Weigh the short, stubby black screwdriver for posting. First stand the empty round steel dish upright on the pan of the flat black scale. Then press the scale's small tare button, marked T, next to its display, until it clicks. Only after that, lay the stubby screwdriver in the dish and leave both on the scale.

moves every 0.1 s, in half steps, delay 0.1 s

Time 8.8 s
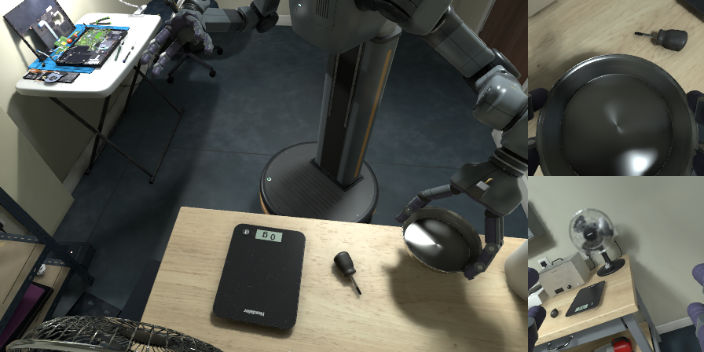C550 R441612452494507400409540508151t522413676i522587676m478587676r478413676e495655598 L586650334456583466440500580136t523579677i522424676m478431677r478573676e652633451

L449482494500496500500
L424476490
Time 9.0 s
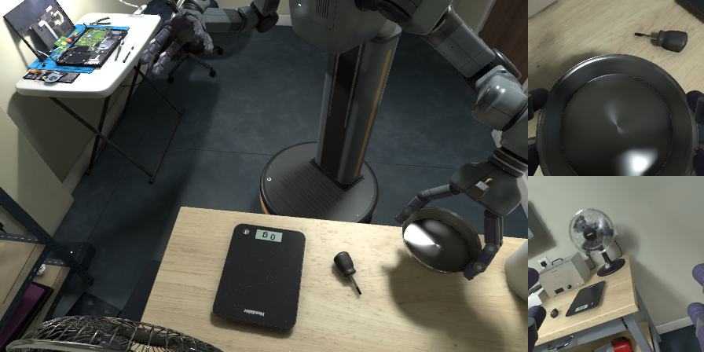C550 R441612452494507400409540508151t522413676i522587676m478587676r478413676e495655598 L582649334456583466439500579136t523579677i522424676m478431677r478573676e653632448

L408474486500496500500
L399474486500494500500
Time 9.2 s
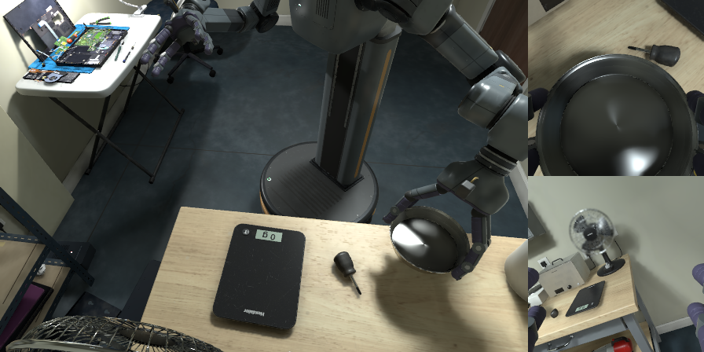C550 R441612452494507400409540508151t522413676i522587676m478587676r478413676e495655598 L576647333456583466438500579136t523579677i522424676m478431677r478573676e652632445

L396474487498494499500e491472421
L395478486498496499500e489466418
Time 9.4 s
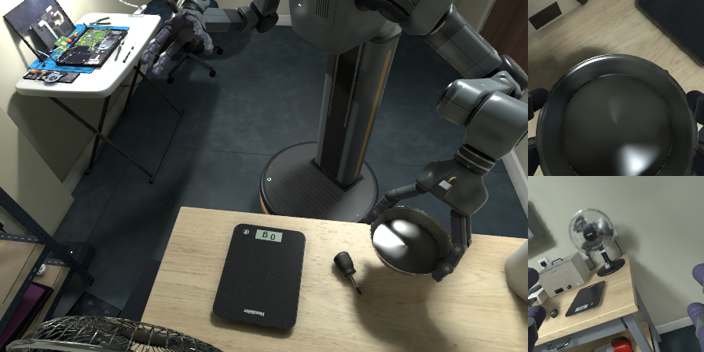C550 R441612452494507400409540508151t522413676i522587676m478587676r478413676e495655598 L562644330458584465436500577136t523579677i522424676m478431677r478573676e651628432

L395482486499496502500e483464417
L395486486499494502500e478460416
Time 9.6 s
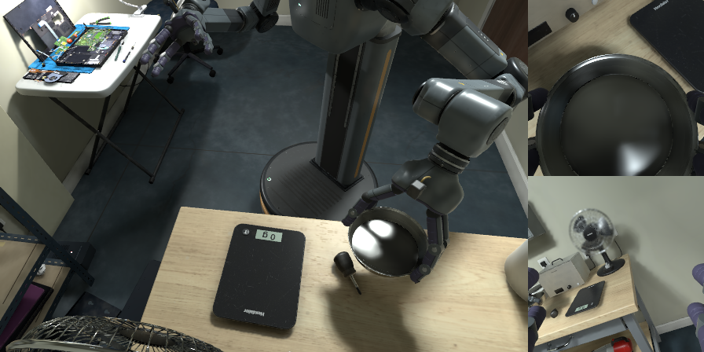C550 R441612452494507400409540508151t522413676i522587676m478587676r478413676e495655598 L550642329459584464435501576136t523579677i522424676m478431677r478573676e649624422

L396490484499494502500e473452414
L395498486499494502500e468444414
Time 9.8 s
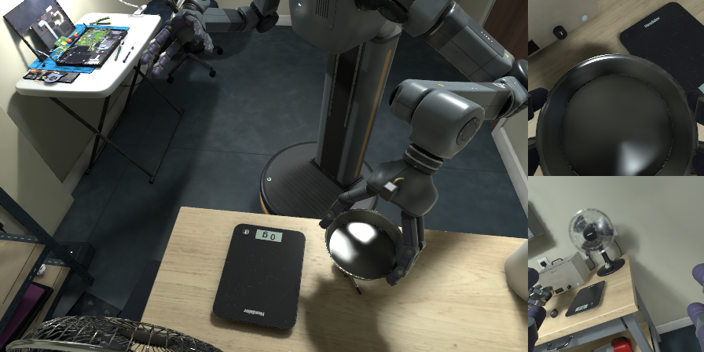C550 R441612452494507400409540508151t522413676i522587676m478587676r478413676e495655598 L539641327460584463433501574136t523579677i522424676m478431677r478573676e646618412

L395504486499494502500e463434415
L396512487499494502500e459420418
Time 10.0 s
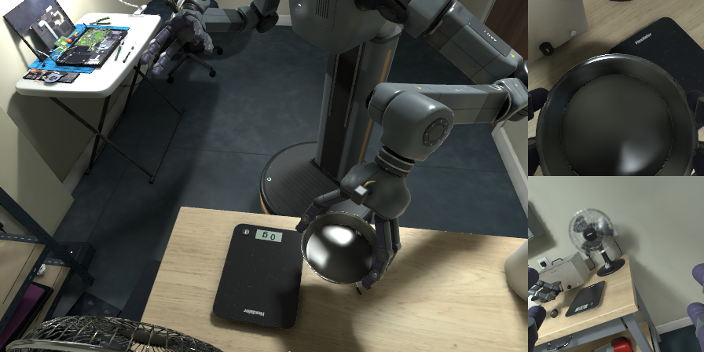C550 R441612452494507400409540508151t522413676i522587676m478587676r478413676e495655598 L527642325461584462431500572136t523579677i522424676m478431677r478573676e642611402

L401518487499494502500e454416424
L416520488499496502500
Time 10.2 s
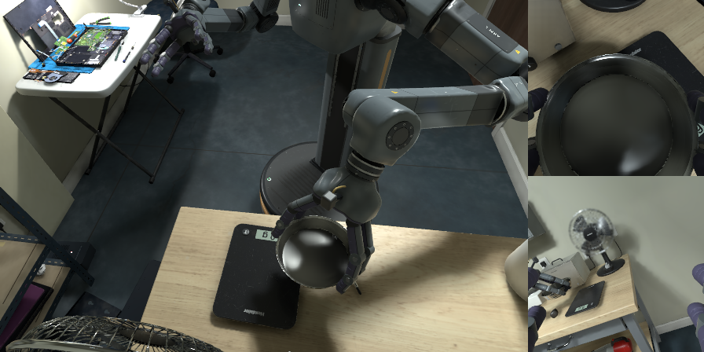C550 R441612452494507400409540508151t522413676i522587676m478587676r478413676e495655598 L516644324462584461429501570136t523579677i522424676m478431677r478573676e637601393

L433518490499498502500
L444520491499498502500
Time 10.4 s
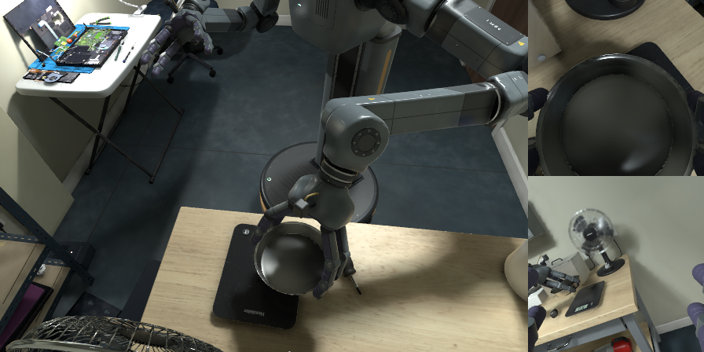C550 R440612452494507400409540509151t522413676i522587676m478587676r478413676e495655598 L507646322463584460428501569136t523579677i522424676m478431677r478573676e632590387

L448530491499498502500
L454546494501498503500t499482503i501532502m501529501r501469502e441414470
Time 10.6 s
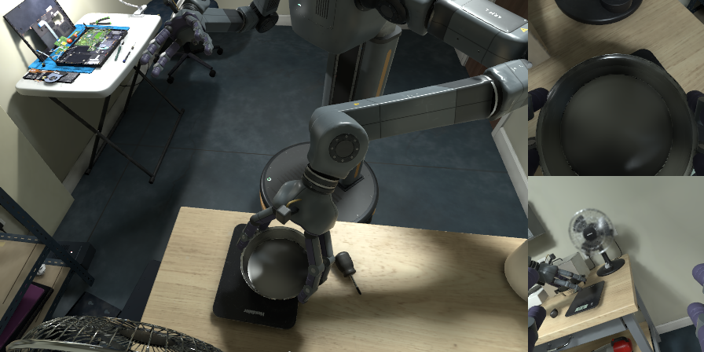C550 R441612452494507400409540508151t522413676i522587676m478587676r478413676e495655598 L501648321463583459427501568136t523579677i522424676m478431677r478573676e625577383

L466554496e450450479
L485548499
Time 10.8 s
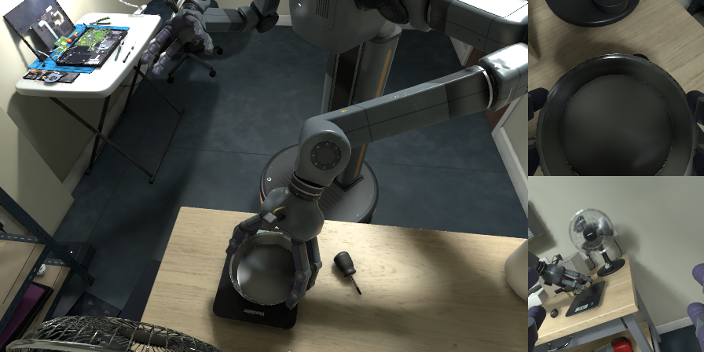C550 R441612452494507400409540508151t522413676i522587676m478587676r478413676e495655598 L497653320463583459426501568136t523579677i522424676m478431677r478573676e622573381

L498528499
hold
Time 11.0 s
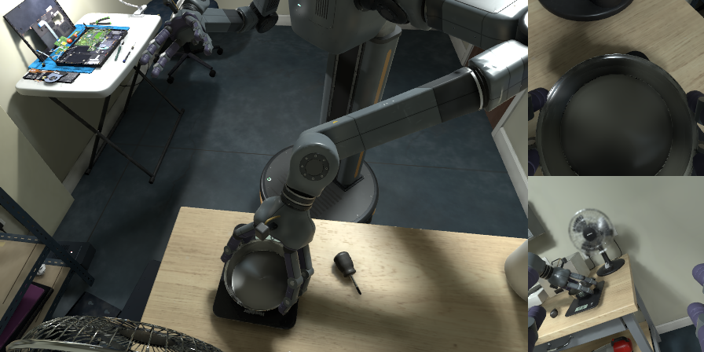C550 R440612452494507400409540508151t522413676i522587676m478587676r478413676e495655598 L495659320463583459426500568136t523579677i522424676m478431677r478573676e618570380

L501500503
hold
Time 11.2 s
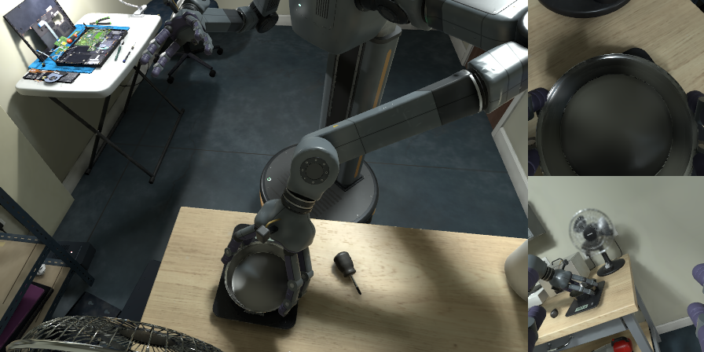C550 R441612452494507400409540508151t522413676i522587676m478587676r478413676e495655598 L495660320462583459426500568136t523579677i522424676m478431677r478573676e618570380

Lt499483503i501530502m501528501r501471502
R506504488504500502500 Lt499492502i500514502m500513501r500486502
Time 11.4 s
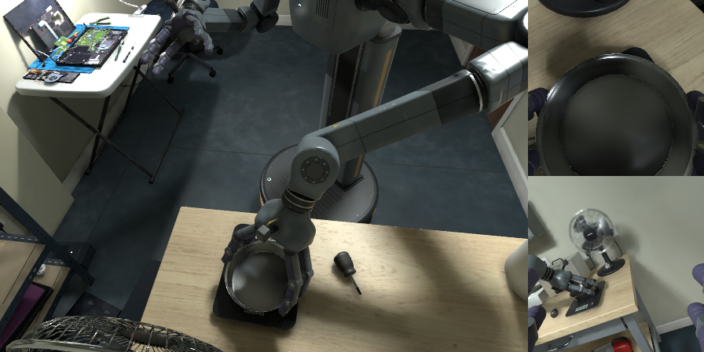C550 R441612452494507400409540508151t522413676i522587676m478587676r478413676e495655598 L495660320462583459426500568136t523579677i522424676m478431677r478573676e618570380

R515508467510498503500 Lt500501500i500500501m500500501r500500501
R526516446516498504500 Lt500502500i500499500m500499500r500502500
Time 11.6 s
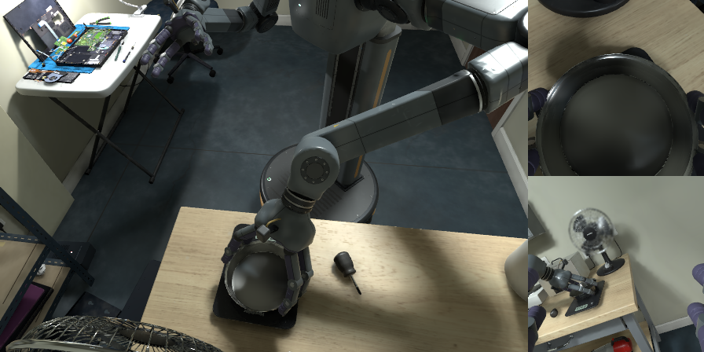C550 R441612451494508401409540509151t522413676i522587676m478587676r478413676e494655598 L495660320462583459426500568136t523579677i522424676m478430677r478573676e618570380

R533522427520496506500e423498458 L499498497t500503500i500498500m500498500r500502500
R540524415523496508500e421504432 Lt500503500i500498500m500497500r500503500
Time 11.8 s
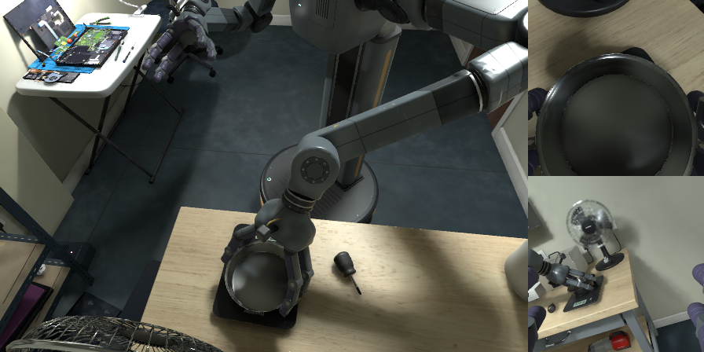C550 R445615444495515401408537511151t522413676i522587676m478587676r478413676e483654593 L495660320462583459426500568141t523581677i522421676m478428677r478575676e618570380

R543524409526496507500e424508413 L500496500t500504500i500492500m500487500r500510500
R543526409528496508500e432508397 L503486504t500514495i500484496m500476495r500521496
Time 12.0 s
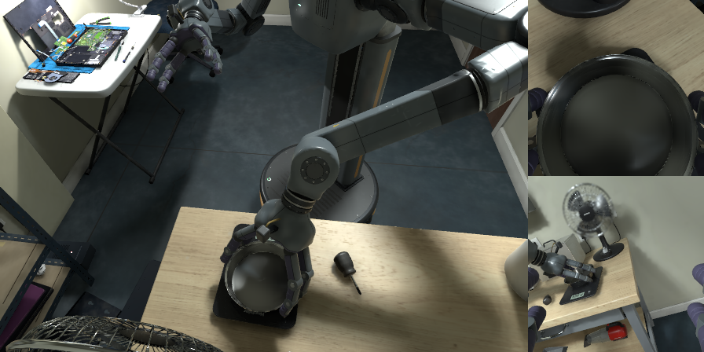C550 R449618434496524403407533512151t522413676i522587676m478587676r478413676e475655584 L495659320462583459426500568144t523583677i522420676m478426677r478577676e618570380

R543526409528496508500e441506388 L506470505t500513494i500484495m500479494r500521494
R544526410526494507500e451502382 L515448510500498500500t499511494i500490495r500512495
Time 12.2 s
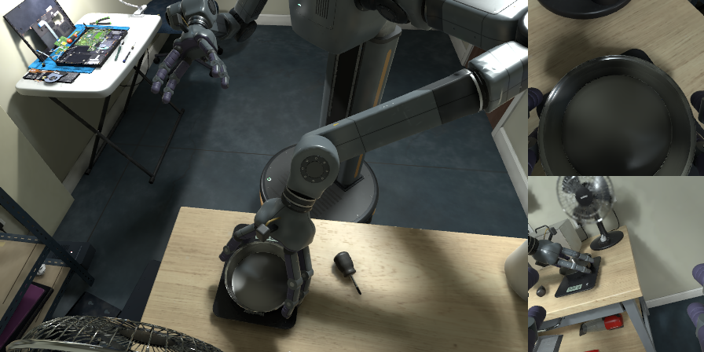C550 R452621426496531405406530514151t522413676i522587676m478587676r478413676e472656578 L495658320462583459426500568151t523587676i522413675m478415676r478586675e618571380

R545524409526494507500e460498378 L528432510i500495497r500503497
R545524409528496508500e469490373 L536440510498488499500
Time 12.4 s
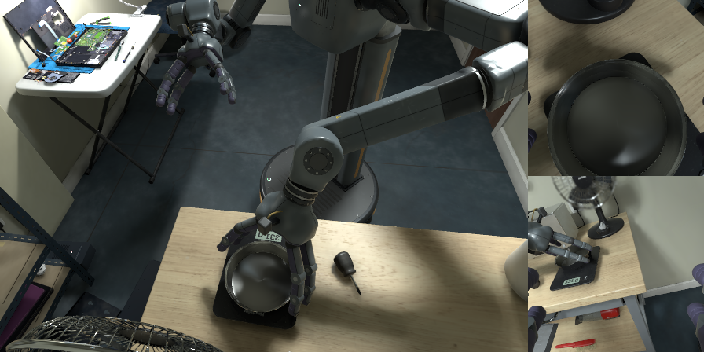C550 R457624417497539408405527515151t522413676i522587676m478587676r478413676e466656566 L497653321462583459426500567151t523596672i522405672m478404672r478598671e622574382

R545524409528496508500e477482375 L536462505498474499500t500499499
R543526408526494507500e484476379 L538482501498466499500t500499500
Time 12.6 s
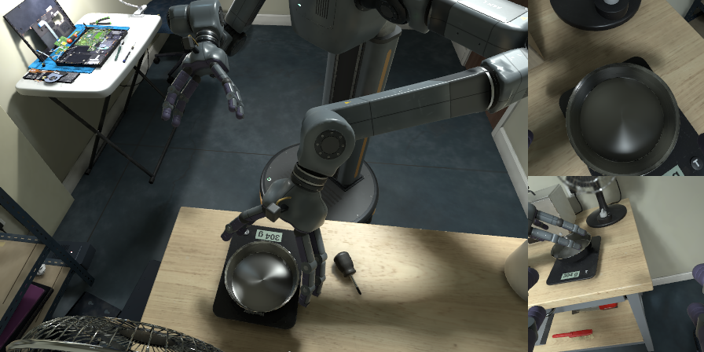C550 R462627407497548412404522516151t522413676i522587676m478587676r478413676e463655552 L501646322464583457424500565151t522598670i522403671m478403671r478597671e627581384

R543528408526494507500e490470380 L541492499497466501500
R545526409526496507500e498464382 L546496499496466500500
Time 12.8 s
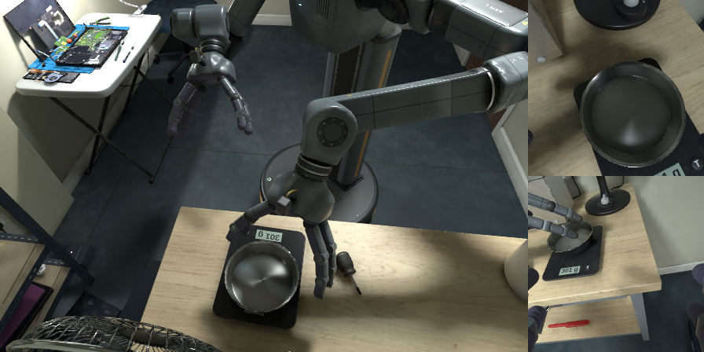C550 R467631394497558419403517516151t522413676i522587676m478587676r478413676e461651533 L506643322471582451415501552151t522597670i522403670m478403671r478597670e630586386

R545524409525496508500e506458384 L550496499496464500500
R546526407525496508500e507448387 L550498499497464501500
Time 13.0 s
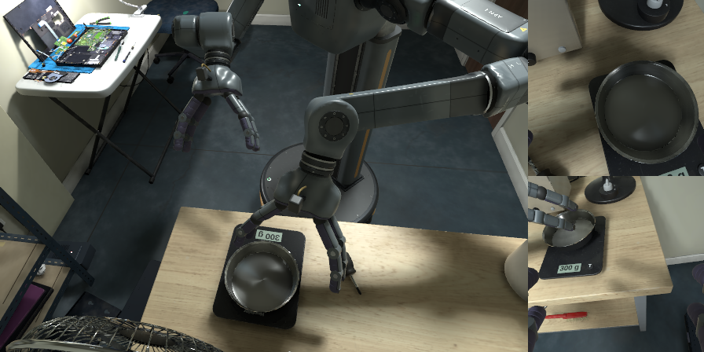C550 R471634387496564423402514516151t522413676i522587676m478587676r478413676e461649526 L510643322475582448410501544151t522597670i522403670m478403671r478597670e631588386

R548526408526494507500e491424392 L550500499498466499500
R537520425521496507500e481418416 L542500502498472499500
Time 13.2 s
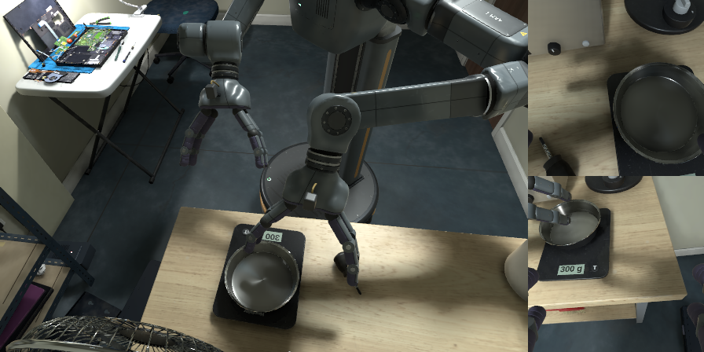C550 R477638375495573431402508516151t522413676i522587676m478587676r478413676e461639508 L517643322484581443404500528151t522597670i522403670m478403671r478597670e632592388

R523514451513498505500e483436446 L528500503498480499500
R517510468508498502500e489456465 L521500502498484499500
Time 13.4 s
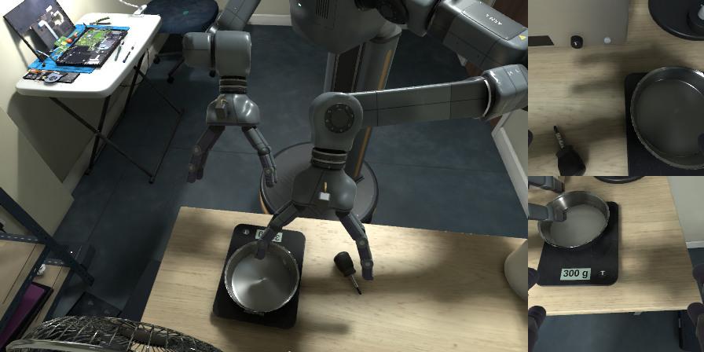C550 R480640367494577437401504515151t522413676i522587676m478587676r478413676e459631502 L522643322489581442402500518151t522597670i522403670m478403671r478597670e633594389

R514508473508498502500e496460469 L525498499496484498500e499530506
R512508472508498502500e506466467 L521500502498486499500e494562511
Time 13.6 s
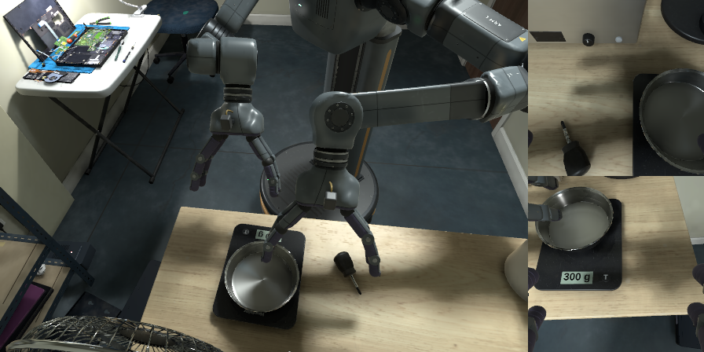C550 R482641364493579439401503515151t522413676i522587676m478587676r478413676e458627498 L524643322493580440401501513151t522597670i522403670m478403671r478597670e633597390

R516510465508498502500e512466464 L520502506500482500500e486580513
R521512459511498501500e514454455 L531506509498474499500e476598519
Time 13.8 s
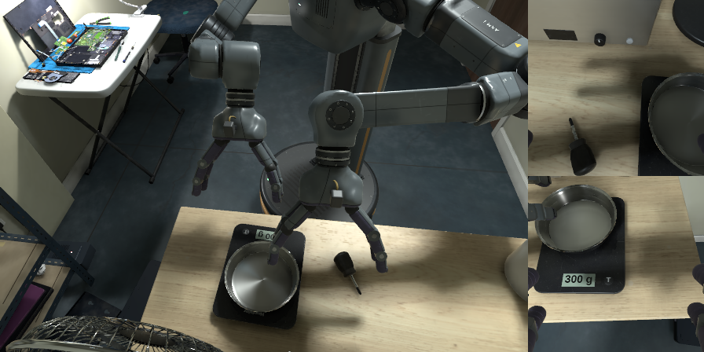C550 R483642361493581442401502514151t522413676i522587676m478587676r478413676e460623494 L527643322497580440400501507151t522597670i522403670m478403671r478597670e632605391

R516508465508498502500e511456461 L536504512496468500500e467612528
L538506518496466500500e457614534
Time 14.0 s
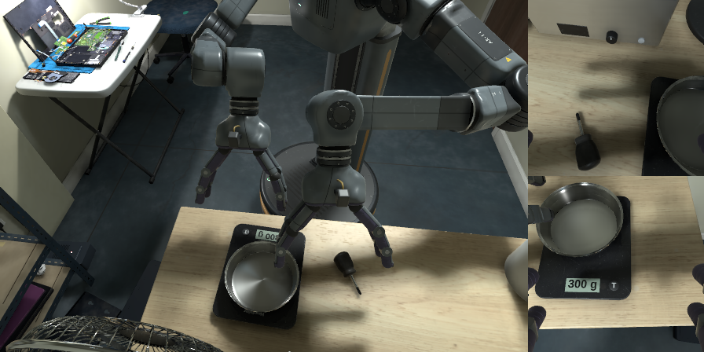C550 R486644356493584446401501514151t522413676i522587676m478587676r478413676e461618489 L531643323503579439400501496151t522597670i522403670m478403671r478597670e629618394

R500500500 L535506518498466499500e452602536
L530506520498468499500e451584533
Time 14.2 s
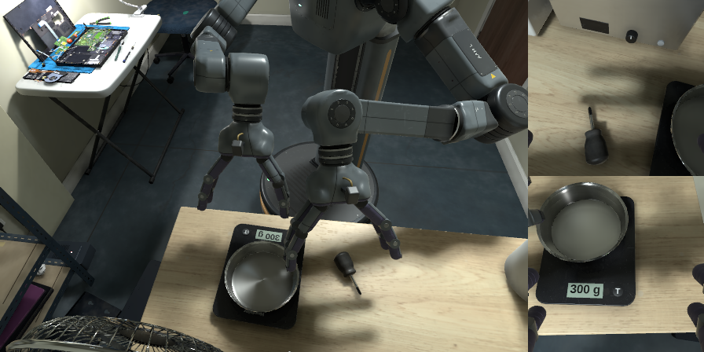C550 R486644355493584446401500514151t522413676i522587676m478587676r478413676e461618489 L534643324508579439401500486151t522597670i522403670m478403671r478597670e626624397

R500498500500500500500 L525506517496472498500e456566529
L522508514496478498500e464552526
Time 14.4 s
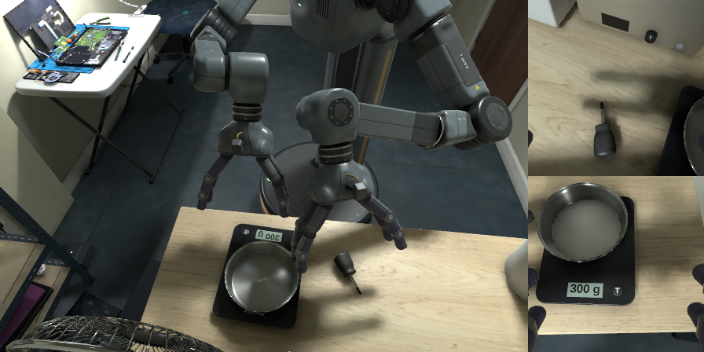C550 R486644355493584446401500514151t522413676i522587676m478587676r478413676e461618489 L538644327515579440403500475151t522597670i522403670m478403671r478597670e621634400

L515506510498486499500e476532519
R501500503
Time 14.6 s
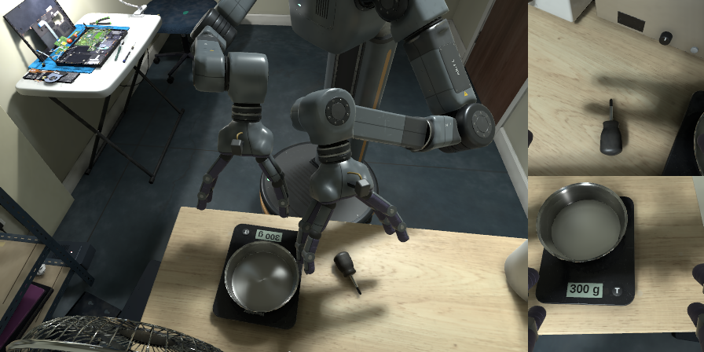C550 R486644355493584446401500514151t522413676i522587676m478587676r478413676e461617489 L541645328521578441406500466151t522597670i522403670m478403671r478597670e616641404

hold
hold
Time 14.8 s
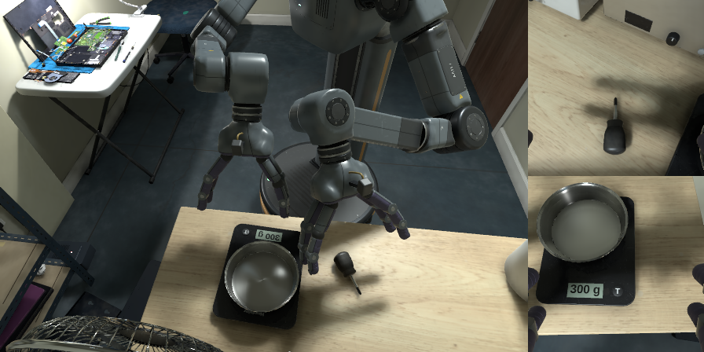C550 R486644355493584446401500514151t522413676i522587676m478587676r478413676e461618489 L541645329522578441407500465151t522597670i522403670m478403671r478597670e616641404

L501500498500498500500
hold
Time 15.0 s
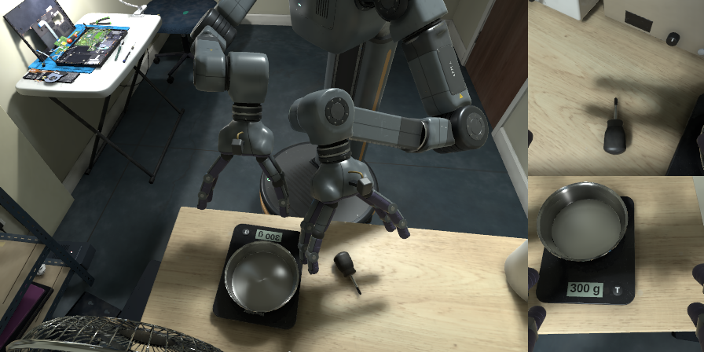C550 R486644356493584446401500514151t522413676i522587676m478587676r478413676e461618489 L541645329522578441407500465151t522597670i522403670m478403671r478597670e616641404

hold
Rt500507503i500497502m500497502r500503502 L501500503
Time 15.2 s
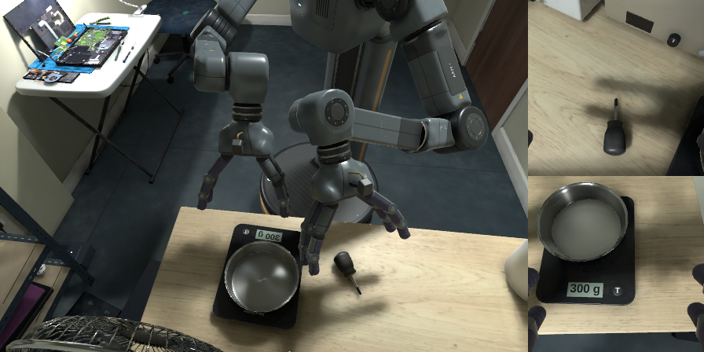C550 R486644355493584446401500514151t522413676i522587676m478587676r478413676e461618489 L541645329523578441407500464151t522597670i522403670m478403671r478597670e615641404

Rt500540512i500482507m500482507r500518507
Rt500578509i500456512m500456512r500544512
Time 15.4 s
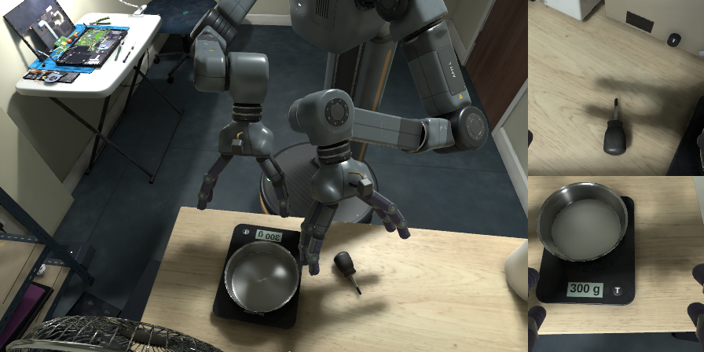C550 R486644356493584446401500514151t522416678i522586677m478586677r478414677e461618489 L541645329523578441407500464151t522597670i522403670m478403671r478597670e615641404

Rt500606491i500430509m500430509r500570509
Rt500600469i500446505m500446505r500554505
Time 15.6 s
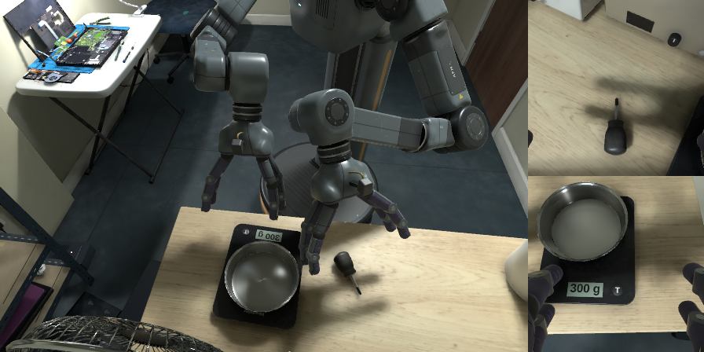C550 R486644355493584446401500514077t522467688i522563685m478563685r478437685e461618489 L541645329523578441407500464151t522597670i522403670m478403671r478597670e615641404

Rt500563471i500468500m500468500r500532500
Ri500488499m500490499r500510499
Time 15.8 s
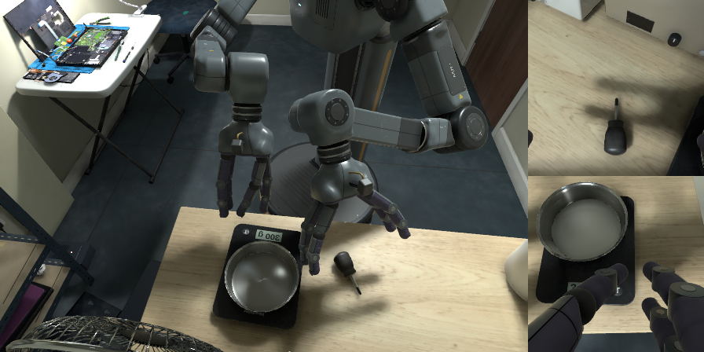C550 R486644355493584446401500514000t522519677i522531689m478529689r478471689e461618489 L541645329523578441407500464151t522597670i522403670m478403671r478597670e615641404

Rt499515489i500489499m500496499r500504499
Rt496505495i500472490m500485489r500515490
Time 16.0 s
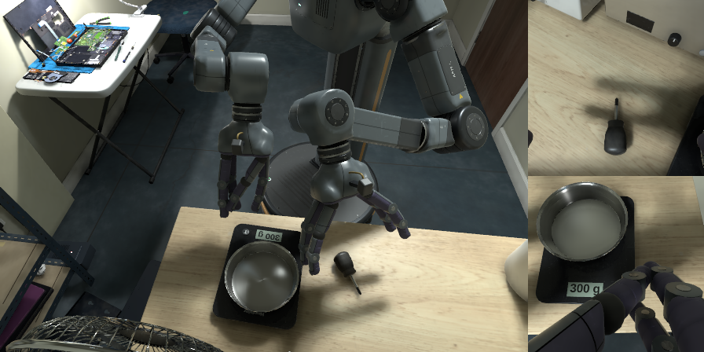C550 R486644355493584446401500514000t522529672i522541689m478520688r478480688e461618489 L541645329523578441407500464151t522597670i522403670m478403671r478597670e615641404

Rt488489501i500469471m500487472r500513472
Rt482476502i500471450m500494452r500506452
